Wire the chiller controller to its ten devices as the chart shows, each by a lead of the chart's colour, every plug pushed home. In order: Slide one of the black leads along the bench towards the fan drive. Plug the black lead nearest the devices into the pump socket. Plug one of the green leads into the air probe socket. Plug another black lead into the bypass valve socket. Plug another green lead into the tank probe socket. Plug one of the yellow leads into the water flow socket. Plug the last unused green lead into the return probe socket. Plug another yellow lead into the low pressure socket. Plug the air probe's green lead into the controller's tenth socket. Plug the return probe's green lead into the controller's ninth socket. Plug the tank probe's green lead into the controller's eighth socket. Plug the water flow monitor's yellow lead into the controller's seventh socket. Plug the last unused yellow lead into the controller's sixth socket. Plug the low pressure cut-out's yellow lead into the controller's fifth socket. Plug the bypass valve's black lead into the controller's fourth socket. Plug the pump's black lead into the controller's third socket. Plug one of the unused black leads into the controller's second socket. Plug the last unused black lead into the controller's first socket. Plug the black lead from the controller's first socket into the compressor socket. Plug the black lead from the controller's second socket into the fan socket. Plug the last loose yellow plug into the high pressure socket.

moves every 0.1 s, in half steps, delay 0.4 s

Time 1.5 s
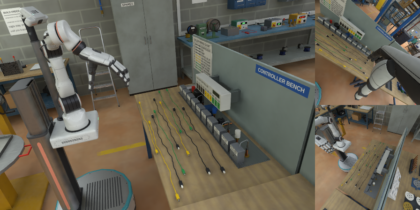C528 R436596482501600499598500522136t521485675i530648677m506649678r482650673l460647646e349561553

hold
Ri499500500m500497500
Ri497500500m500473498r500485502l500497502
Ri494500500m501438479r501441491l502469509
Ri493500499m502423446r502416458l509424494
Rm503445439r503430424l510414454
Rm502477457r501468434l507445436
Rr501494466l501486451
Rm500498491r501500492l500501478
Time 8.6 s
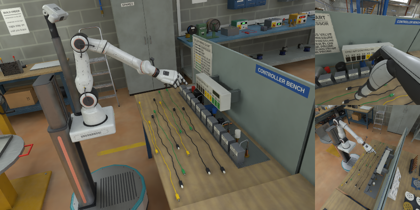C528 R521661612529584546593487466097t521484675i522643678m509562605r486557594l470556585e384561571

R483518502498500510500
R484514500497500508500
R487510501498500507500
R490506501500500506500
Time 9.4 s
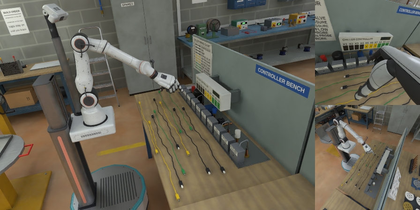C528 R514670611517589541593499464097t521484675i522643678m509562605r486557594l470556585e384561572

hold
R499498498
hold
R497498497
hold
R499498498
hold
R500500500t500504501i500498500
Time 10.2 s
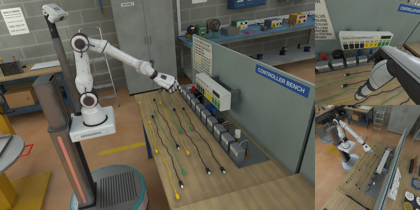C528 R513670612517590541593499464097t521484675i522643678m509562605r486557594l470556585e384561572

R501504502498500501500t500509501i500492500
R505510506t500513501i500492500
R511518512497500503500t500513501i500493499
R514528517496500501500t500512500i500492499
R520536520496502501500t500512500i500490500
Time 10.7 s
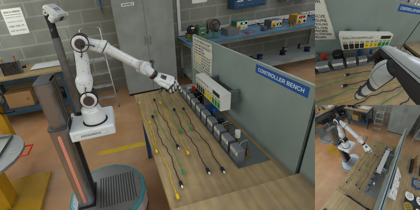C528 R513671612516590541593500464090t522489676i522638679m509562605r486557594l470556585e384561572

R523540523496502501500t500511500i500489500
R522542526496500501500t500511500i500489500
R521542524494500500500t499510500i499489499
R520542523496502498500t500509498i499489491
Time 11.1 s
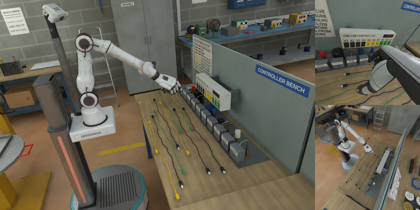C528 R516677615515591538593500463067t522505677i522626678m509562605r486557594l470556585e392562575

R521542521497502497500t500509494i500488483
R520544520t500509486i502489480
R519544518499500496500t501508484i502490488
R517544517t500503492i502490495
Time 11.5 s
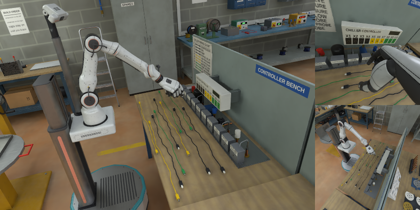C528 R521686620514593535593500463050t521517677i521614678m509562605r486557594l470556585e400565578

R516546518502502496500t502505491i501494499
R514546517505502496500t502509494i501494500
R513548515506500498500t502511494i501495500
R513548512506498498500t501509498i500496500
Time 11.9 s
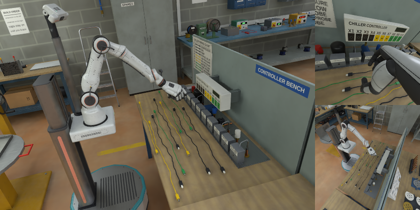C528 R526698625515593533593498463029t522529661i524597657m509562605r486557594l470556585e412570584

R512546511506500498500t500506500
R508542509507500499500t500502500
R507532508507500499500t500501500
R505522503506500500500t500498500
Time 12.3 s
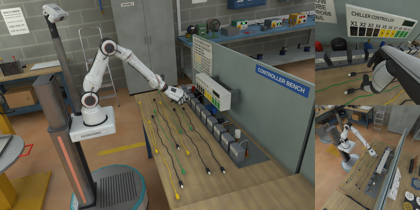C528 R529708628516592536593498463016t524538655i525591657m509562605r486557594l470556585e419575587

R503510500t501502499i501496498m500500499r500501499l500500498
R499504498t501500500i500499500m500501500r500501500l500500499
Rt500502500m500500501
Rr500500501l500500501
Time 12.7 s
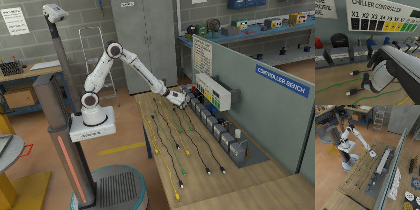C528 R531717631516590540593499464012t524542655i525590657m509561605r486557594l470556585e427581590

Rm500500501
R500498500t500501500
R501500504497500500500l501500500
R505500509493498501500
R506502516490498504500
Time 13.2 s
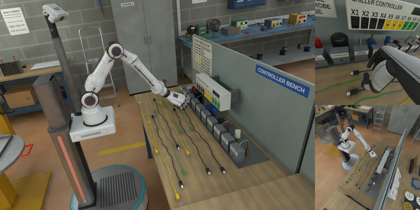C528 R531718631516590541593500464011t524543655i525589657m509561605r486557594l469556585e428581590

R509502519487498503500
R508506522486496505500
R508506525484496506500
R508506525483496505500
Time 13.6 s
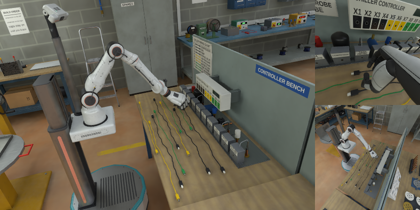C528 R533718633515592537594499465010t524544655i525589657m509561606r486557594l470556585e428582592

R508508525483496505500
R508512522486496505500
R506516519488498505500
R503522513491498502500
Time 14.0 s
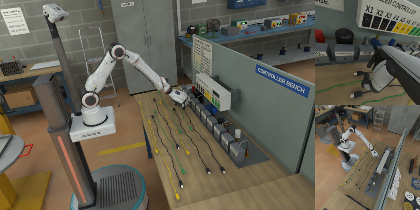C528 R535720638510596526594499467010t524544655i525589657m509561606r486557594l470556585e430586596

R502526506
R501526502
R499526498500500500500
R499522498
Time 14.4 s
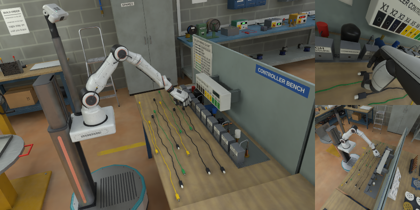C528 R536724642506598517595499469010t524544655i525589657m509561606r486557594l470556585e433590601

R499516498
R499506498
hold
hold
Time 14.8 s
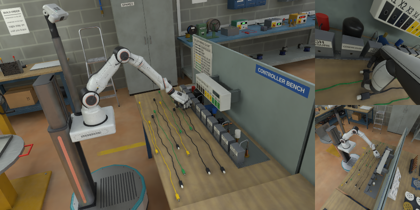C528 R536731642506598516595500470010t524544655i525589657m509561606r486557594l470556585e435594603

R499500498
R499502498
R499504498
R499504498
Rt500505500i501495500
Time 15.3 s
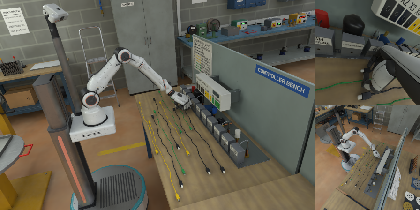C528 R536732642506598517595499470010t524544655i525589657m509561606r486557594l470556585e436595603

hold
R499502498i501495500
Rt500499500i500499500
R499504498t501506497i501492496m500500497r500500498l500500498
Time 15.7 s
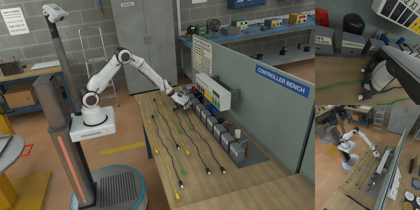C528 R536733642506598517595499469010t524544655i525589657m509561606r486557594l470556585e436595603

Rt501514493i502485492m500499495r500500496l500500496
Rt502520491i503481490r500500496l501500496
Ri504482491m500500495r500500496l501501496
Rm500500495r500500496l501501496
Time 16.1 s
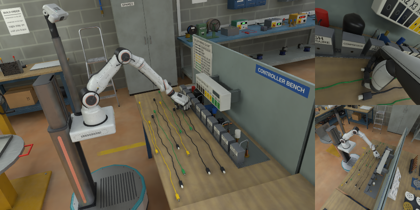C528 R536733642506598517595499469005t525547654i526585657m509561606r486557594l470556585e436595603

Rt501519491r500501496
Ri500482490m500500496r500501496l500501497
Rm500500496r500501496l500501497
hold
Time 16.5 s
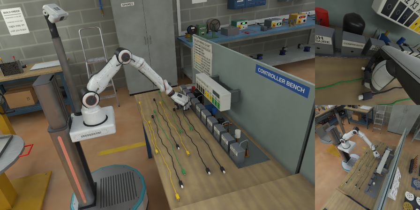C528 R536733642506598517595499470001t525549653i526583656m509561600r486557589l470556580e436596603

Rt502520491i496482490m500501496r499501496l500501497
hold
hold
R497498503i504480489m500502498r500502499l500501499
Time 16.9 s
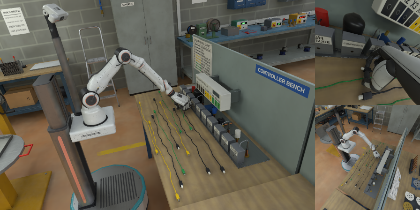C528 R536733642506598517595499470000t525550654i534581656m509561594r486558583l470558575e436595603

R494496511
R493494525
R492492536t502517493i503484492m500501499r499502498l500500499
R492492542t501512495i502488494m500501498l500501498
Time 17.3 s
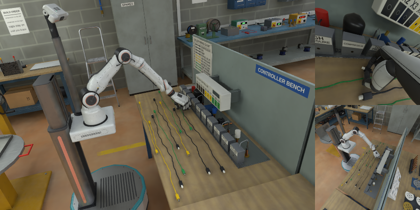C528 R536733642506598517595499469001t525550654i526582656m509562590r486559581l469559573e436595603

R488492545500496500500t501509496i502490495
R484492551498488501500m501500500l501500500
R480492560498482501500m500499501
R478490569500476500500r500500501l501499501
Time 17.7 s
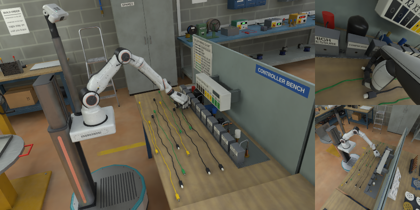C528 R535732649506598517595499469002t524550654i526582657m509564589r486561579l468560572e435596607

R475490575502474499500
R474490573502474499500t501511496
R476492566503476500500t502513495i502487494m500500501
R481496551503484500500t502515494i502485493
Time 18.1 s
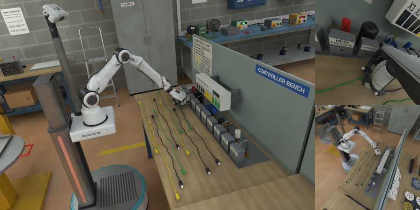C528 R532731661504599516598500479002t524550654i526582657m509564588r485562578l468560571e433597611

R487500540503490500500t502517492i503483491
R489504530t502516492i503484491
R490508528502498499500t502512495i503488494m500501499r500501499
R491508524t502510496i502490495
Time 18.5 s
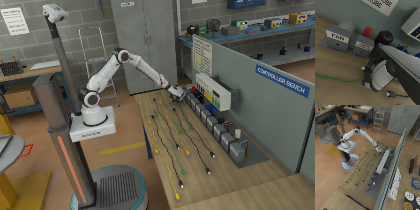C528 R526730677501599517600499497002t524550654i526582657m509564589r485561579l468559572e431598615

R495506518t501507497i501493496m500500499r500500499
R497502508t500502499i499497499m500499500r500499500
Rt500499500i499500500m500499501
Rt500499500i500501500
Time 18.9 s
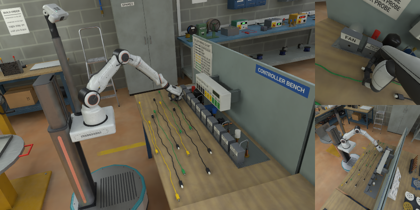C528 R524731684501599517600499501002t524550655i526582657m509564589r485561579l468559572e431600617

Rt500499500i500502500
Rt500498499i500502499
Rt500497499i500503499
hold
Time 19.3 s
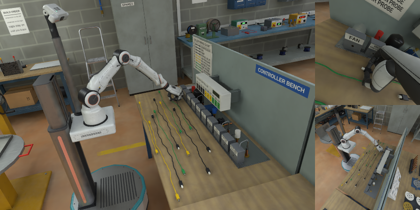C528 R524732686501599517600499501004t524548655i525583658m509564589r486561579l468559572e431602619

Rt500500501m500499505r500498505l500499502
Rm500499508l501497507
Rm500499508r500498510l501498505
Rm500500509r500498507l501498508
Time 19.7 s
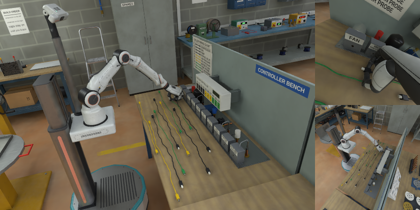C528 R524732686501599517600499501008t524546654i525586657m509564589r486561579l468559572e431602619

Rm500499507r500500505
Rm500499505r500500503l501499506
Rm500500503r500500503l501500503
Rm500501502l501500502
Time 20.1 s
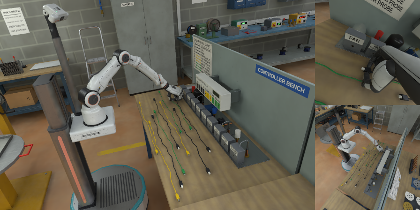C528 R524732686501599517600499501007t524546655i525587657m509562596r486559585l469557577e431602619

R497496497r500499502
Rm500500501
hold
hold
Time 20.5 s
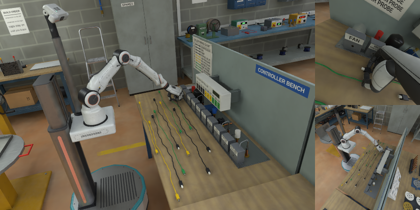C528 R524732686501599517600499501007t524546655i525587657m509561604r486558592l470556584e431602619

R499488498t500498500i499502500
R499474498
R495454497
R486442493
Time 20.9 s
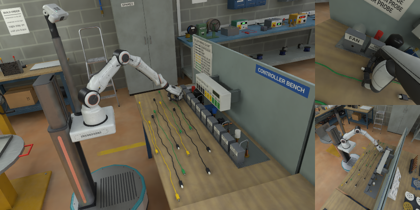C528 R524732686501599517600499501007t524546655i525587657m509562605r486557594l470556585e431601619

R467434489
R448434487
R441438485
R444450485
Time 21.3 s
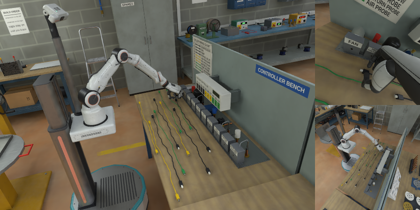C528 R523724686502598518600498500010t524544655i525589657m509562605r486557594l470556585e428596616

R458466489
R474480491
R488492492
hold
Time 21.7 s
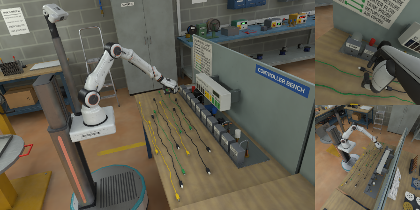C528 R512711684502598518600498500010t524544655i525589657m509562605r486557594l470556585e418584611

hold
R499496498
hold
B500499500
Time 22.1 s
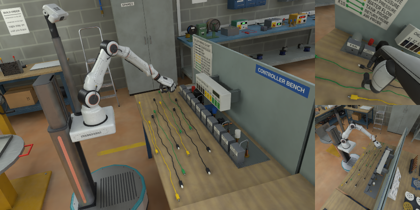C528 R508708683502598517600498500010t524544655i525589657m509562605r486557594l470556585e415582610

B500492500
B500480500
B500465500
B500454500
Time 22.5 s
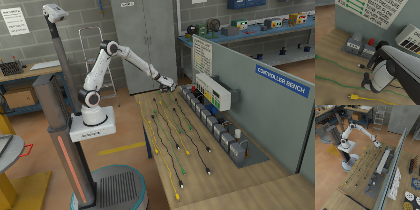C528 R508708683501599517600499501010t524544655i525589657m509562605r486557594l470556585e415582610

R499498496 B500445501
B500440501
B500441500
B501445500
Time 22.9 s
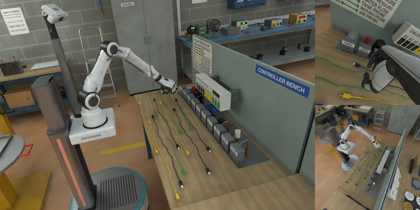C528 R511708669501599517600499501010t524544655i525589657m509562605r486557594l470556585e418581596

B501453500
B500464500
B500477500
hold
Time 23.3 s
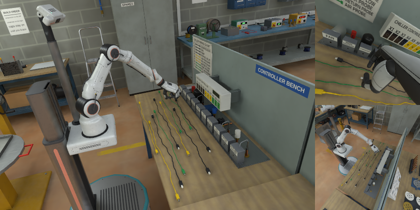C528 R517708645501598517600499501010t524544655i525589657m509562605r486557594l470556585e424582572

hold
hold
hold
hold
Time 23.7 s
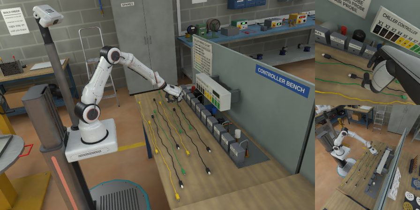C528 R519708634501598518600499501010t524544655i525589657m509562605r486557594l470556585e427582561

hold
hold
R501496489499500498500
R506496476496498498500
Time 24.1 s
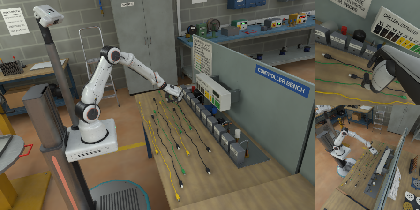C528 R519708635501599517600499501010t524544655i525589657m509562605r486557594l470556585e427582562

R513494457492496497500
R518494439488496495500
R522494422483494493500
R527492410482494492500
R529492403481494493500
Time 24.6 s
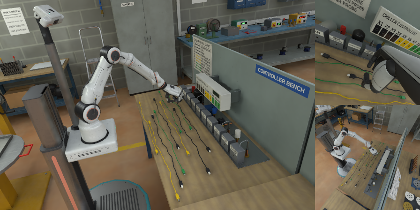C528 R520708631502599515600498502010t524544655i525589657m509562605r486557594l470556585e427581560

R531492401478494493500
R531492401478494493500
R529494400478496493500
R531492401481496493500
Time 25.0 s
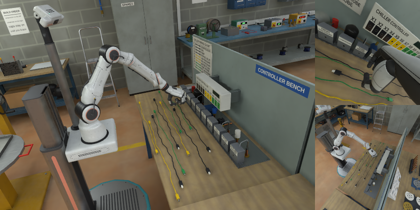C528 R526707613507600503600493507010t524544655i525589657m509562605r486557594l470556585e427578554

R531492404479496494500
R531492401479496494500
R529494403479496494500
R531494404479496494500
